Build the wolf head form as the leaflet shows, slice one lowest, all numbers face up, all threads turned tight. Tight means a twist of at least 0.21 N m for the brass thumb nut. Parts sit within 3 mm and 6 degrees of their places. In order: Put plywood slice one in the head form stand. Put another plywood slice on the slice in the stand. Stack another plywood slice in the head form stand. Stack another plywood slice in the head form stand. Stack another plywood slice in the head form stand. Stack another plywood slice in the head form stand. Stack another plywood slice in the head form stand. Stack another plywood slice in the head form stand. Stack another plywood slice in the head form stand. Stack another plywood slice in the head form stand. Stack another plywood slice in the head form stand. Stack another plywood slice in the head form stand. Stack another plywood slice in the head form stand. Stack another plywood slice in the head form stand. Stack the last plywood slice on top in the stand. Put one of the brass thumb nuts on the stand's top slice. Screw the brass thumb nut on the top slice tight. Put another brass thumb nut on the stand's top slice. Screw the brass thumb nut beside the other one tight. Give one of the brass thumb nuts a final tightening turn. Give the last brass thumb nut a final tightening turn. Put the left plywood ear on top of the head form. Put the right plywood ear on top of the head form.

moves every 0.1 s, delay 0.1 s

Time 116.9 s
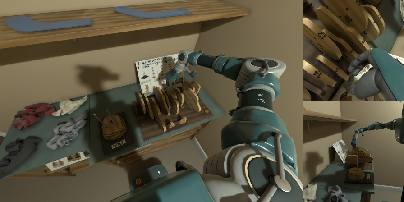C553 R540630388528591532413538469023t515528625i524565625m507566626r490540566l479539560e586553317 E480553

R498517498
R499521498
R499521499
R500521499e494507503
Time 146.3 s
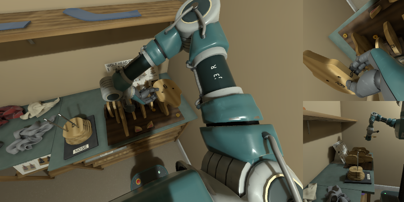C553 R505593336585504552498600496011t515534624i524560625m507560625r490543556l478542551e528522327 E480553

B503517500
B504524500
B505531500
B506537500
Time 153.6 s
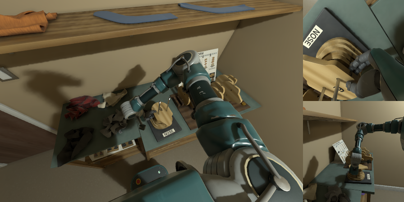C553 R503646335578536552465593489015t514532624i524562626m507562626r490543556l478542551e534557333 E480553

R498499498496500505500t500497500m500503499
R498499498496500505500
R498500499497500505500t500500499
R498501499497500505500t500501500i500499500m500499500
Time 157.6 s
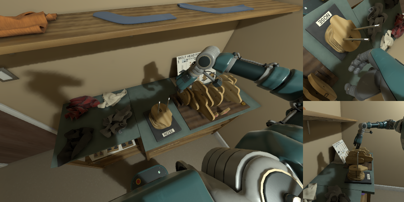C553 R549607357527583548417545469028t515526624i523568625m507569625r490540566l478539559e611549288 E480553

R531534522501499505500
R530533522501499505500
R528531520501499504500
R523524516501499503500
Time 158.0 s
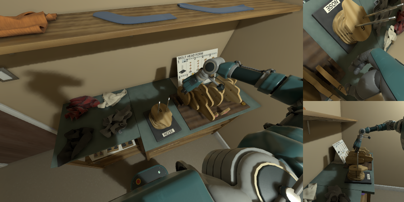C553 R562622367520585549414539468028t515526624i523568625m507569625r490540566l478539559e612551286 E480553

R516517512501499502500
R508509506
hold
hold
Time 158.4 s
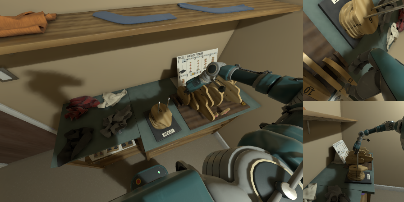C553 R569629371518585550413537467028t515526624i523568625m507569625r490540566l478539559e611552288 E480553

hold
hold
hold
B496497500
B486491500
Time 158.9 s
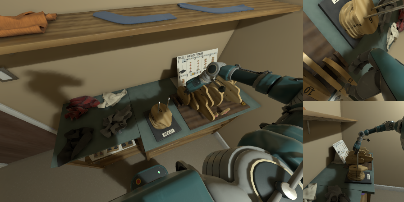C553 R569629371518585550413538467028t515526624i523568625m507569625r490540566l478539559e611552288 E480553

B474485500
B467481499
B471483499
B483490500
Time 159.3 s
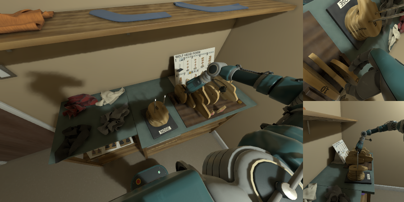C553 R569629371518585550413538468028t515526624i523568625m507569625r490540566l478539559e612552286 E480553

hold
hold
hold
hold
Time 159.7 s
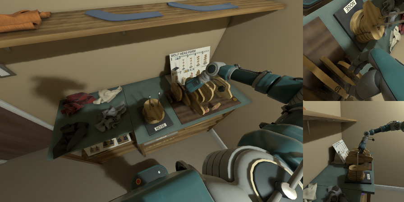C553 R568629372518585550413538467028t515526624i523568625m507569625r490540566l478539559e610552289 E480553

hold
hold
hold
hold
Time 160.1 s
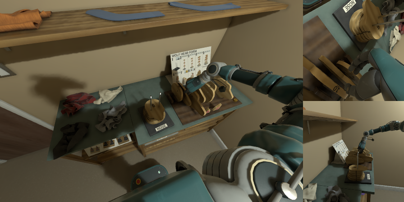C553 R569629371518585550413538468028t515526624i523568625m507569625r490540566l478539559e611552288 E480553

hold
R499508498
R499516497500501500500
R500520497
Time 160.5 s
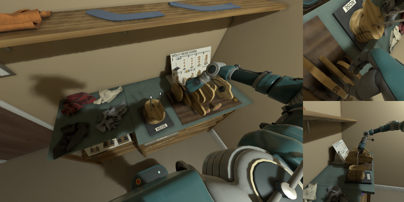C553 R568630371518585550413538468028t515526624i523568625m507569625r490540566l478539559e611552288 E480553

R499521498
R499521499
R499521498
R499521498
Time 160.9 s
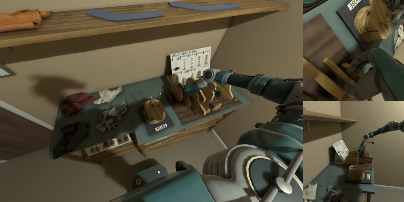C553 R568639371518585550413538468028t515526624i523568625m507569625r490540566l478539559e609553291 E480553

R499520498
R499520498
R499519498t500503500i500498500m500498500
R500512499t500505500i500496500m500496500
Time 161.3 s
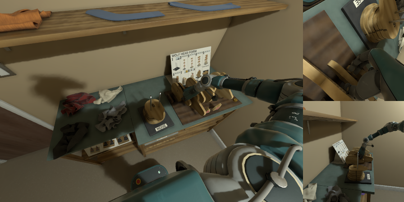C553 R568649371519585550413538468028t515526624i523568625m507569625r490540566l478539559e607555294 E480553

R500504499i500496500m500496500
R500500498t500504500i500496500m500495500
R500500498t500504500i500496500m500495500
R500500499t500499500i500498500m500495500
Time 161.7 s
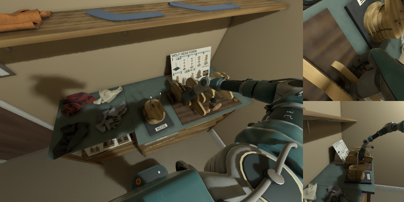C553 R569652371519585550413538468019t515530624i523564625m507564625r490540566l478539559e606556295 E480553

R500500500i500501500m500495500
Rm500495500
Rt500505499i500498500m500499500
Rt501514497i499494499m499497498r500500498l501500499
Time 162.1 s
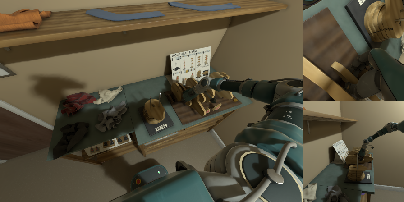C553 R569653371518585550413538468018t515528625i524564625m507558625r490540566l478539559e606556296 E480553

Rt502521494i499491497m499494496r500500497l501500497
Rt502520493i499490496m499491495
R500495497t502519493m500489495r500500497l501500497
R501491494r500500497
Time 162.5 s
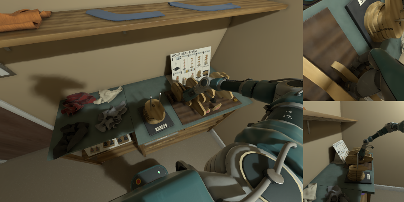C553 R569653371518585550413538468013t515532624i524561625m506560625r490540563l479539557e606556296 E480553

R504492487t501519494l500500498
R506496480r500501497l500500498
R508499476
R508499475r500501497l500501498
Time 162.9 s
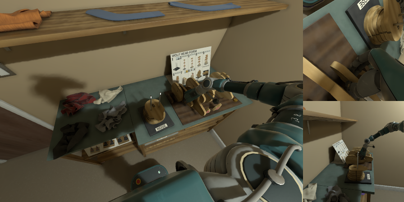C553 R570650368518585550413537468013t515532624i524561625m507560625r490540560l479539555e609555290 E480553

R508499475
R507499478
R505503485r500501498l500501499
R502507492t501514495i499493498m499492496r500501499
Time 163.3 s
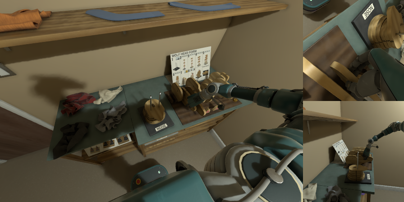C553 R574650357518585550413537468013t515532624i524561625m507560625r490541557l478540552e613554282 E480553

R499506496t500505499i500498500m500497499
R498501498t500499500i500501500m500501500r500499501l500499501
R498499498t500499500i500502500m500502501
R498499498t500499500i500502500m500503501
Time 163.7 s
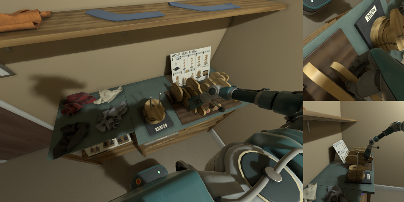C553 R575653355518585550413538468015t516531625i524561625m507559625r490542557l478541552e614554282 E480553

Rt500498500i500503500m500503500
R498499499t500495500i500506500m500507500r500500501l501500501
Ri500504500r500499504l501499502
Rl501498503
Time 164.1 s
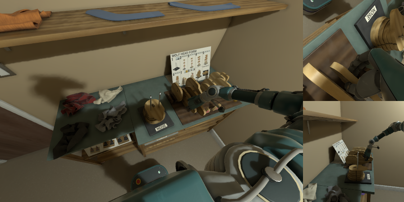C553 R574653355519585550413538468022t516528625i524565625m507564625r490541558l478540553e613554282 E480553

Rm499502500l500499505
Rr500500502
R499499498r500500502
R498498498t500501500i500501501r500500502l501500502
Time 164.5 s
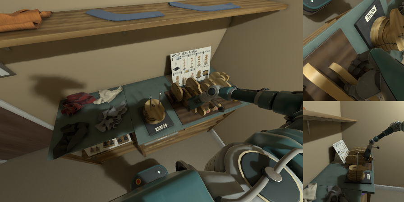C553 R574653355519585550413538468028t515525625i524568625m506569626r490540562l478539558e613554282 E480553

Rr500500502
Rr500500502
Rr500500502
hold
R499494498
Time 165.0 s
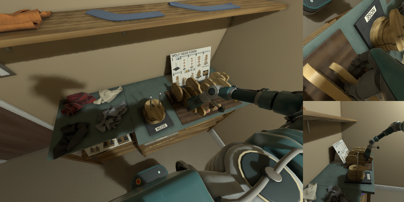C553 R574652355519585550413538468028t516525625i524569626m506569626r490540565l479539560e614554282 E480553

R499483498
R499472499
R500467499
R500466499
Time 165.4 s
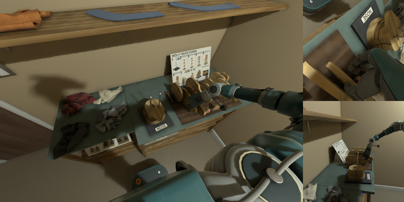C553 R574646355518585550413538468028t516526625i524569626m506569626r490540566l479539560e615553279 E480553

R499465499
R497469503
R495477510
R492487521
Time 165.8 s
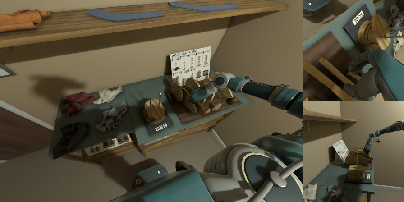C553 R574633355518585550413538468028t516526625i524569626m506569626r490540566l479539560e617552274 E480553

R488494532
R486498536
R487500531
R491499519501500500500
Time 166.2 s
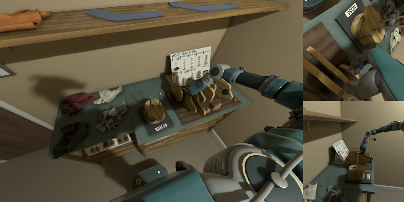C553 R570629368518585550413537468028t516526625i524569626m506569626r490540566l479539560e612553285 E480553

R496499507e496497508
hold
R499499498
hold
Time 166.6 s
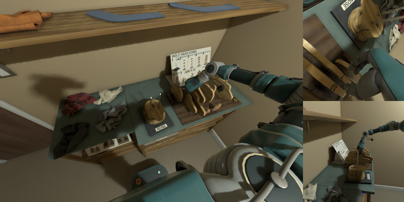C553 R568630373518585550413538468028t516526625i524569626m506569626r490540566l479539560e610553289 E480553

hold
R501505497500501500500
R502512495
R502517496
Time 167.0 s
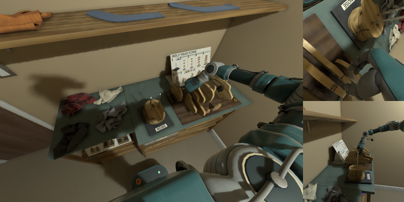C553 R568630373518585550413538469028t516526625i524569626m506569626r490540566l479539560e610553290 E480553

R500518497
R499518498
R499518499
R499518499
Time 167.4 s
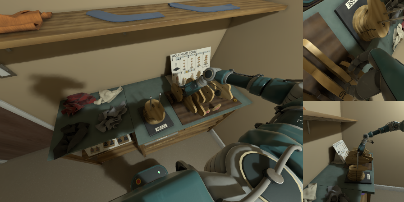C553 R568638372519585550413537469028t516526625i524569626m506569626r490540566l479539560e609555291 E480553

R500516498t499504500i499495500m500497500
R500510498t499506500i499493500m500495500
R500504498i500493500m500495500
R500501499t500505500i500493500m500494500
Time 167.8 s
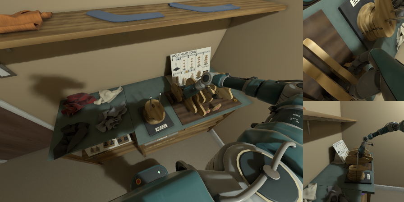C553 R569645372519585550413538469022t515529625i524564626m506566626r490540566l479539560e608556293 E480553

Rt500501500i500498500m500494500
R500501499i500499499m500494500
R501501499m500494500
Rt501507498i500495499m500498499
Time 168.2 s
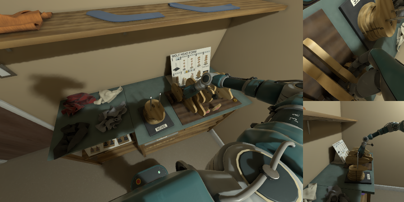C553 R569646373519585550413538469017t515529625i524562626m506559626r490540566l479539560e608556293 E480553

Rt502516496i499491498m500496497r500501498l500501498
Rt502523493i498489497m500493496r500500497l500500497
R499500499500500500500t502524492i498488496m499491495l501500497
Rt502522492r500500497l501500497
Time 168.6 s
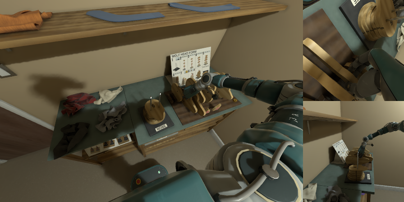C553 R569646373518585550413537469014t515531625i524560626m507559625r490540564l479539558e608556293 E480553

Rm499490495r500500497
R500498499r500500497l500500498
R500489499m500491496r500500497l500500498
R500479499500500501500
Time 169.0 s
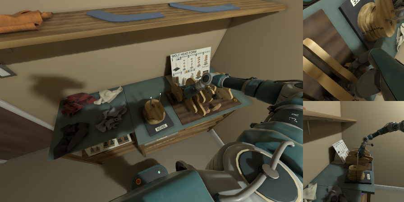C553 R569646373518585549412537469013t515531624i525560626m506559625r491540560l479539555e608556293 E480553

R500474499499500505500i497487496r499501498l500501498
R501475499498500509500
R501473500496500511500
R501469500496500512500m499490495r500501499l500501499
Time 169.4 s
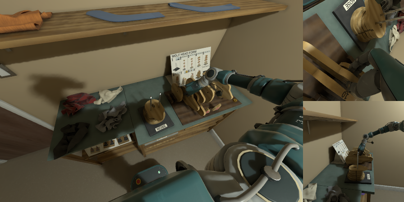C553 R569637373512587548410530468011t515533624i524559626m506559625r490541558l479540552e609555290 E480553

R500458500497500508500
R499450498
R498446498r500501499l500501499
R498449498
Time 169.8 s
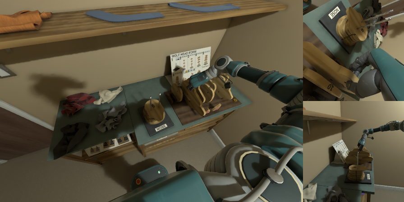C553 R569620373501590544407517467011t515533624i524559626m506559625r490541557l478541552e611553287 E480553

R494460495502500496500
R489473491504500492500
R482484486505499487500
R477491483507498484500
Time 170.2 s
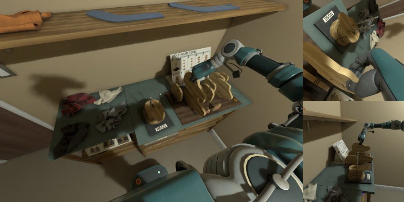C553 R567604371506588546409524467011t515533624i524559626m506559625r490542556l478542551e613551284 E480553

R475493482508498483500
R476493481508499483500
R476494481508499483500
R476494481508498483500
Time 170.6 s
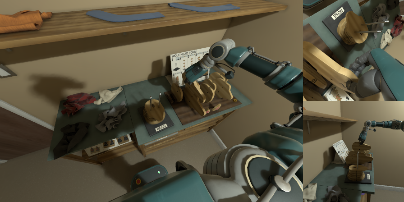C553 R558600365526579556418548469011t515533624i524559626m506558625r490542556l478542551e613551284 E480553

R476494481508498483500
R476494481508499483500
R476495481508499482500
R475495481507498482500
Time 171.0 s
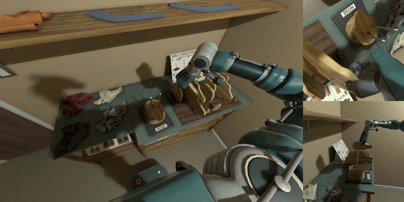C553 R549597358542563565434571475011t515533624i524559626m506558625r490542556l478542551e609551291 E480553

R474495481508498483500
R474496480508499483500
R472498477508499482500
R470500476508499482500
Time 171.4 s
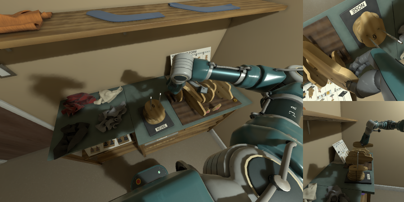C553 R539595350555543572455587482011t515533624i524559626m506558625r490542556l478542551e599552305 E480553

R468501475508499482500t502519494i498488495r500501500
R467501474508499483500
R466502473507499483500e420448536
R467501474508499482500e409438528
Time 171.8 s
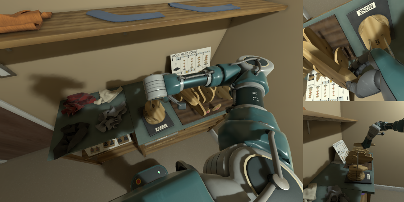C553 R526595340561519577479597492011t515532624i524559626m506558624r490543556l478542551e576552323 E480553

R469501475508499482500t502521493m500492497e406453515
R471502476507499484500e412470504
R477501480506500487500e429481497
R483500485504500491500e449489493
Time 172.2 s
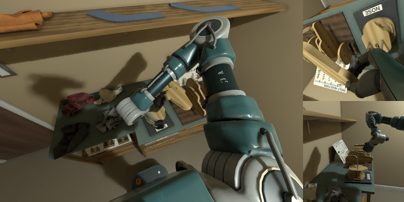C553 R513595330561494579505600504012t515532625i524558625m506558625r490543556l478542551e537532331 E480553

R491500492502500495500e473494495
hold
R499500498
hold
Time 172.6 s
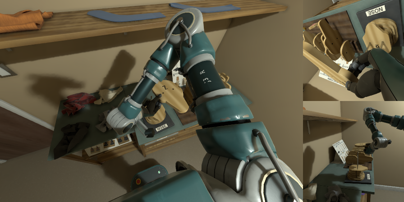C553 R509595327560486579514599508012t515532625i524558625m506558625r490543556l478542551e523529329 E480553

B501501500
B507505500
R499499499 B519512500
B529518499
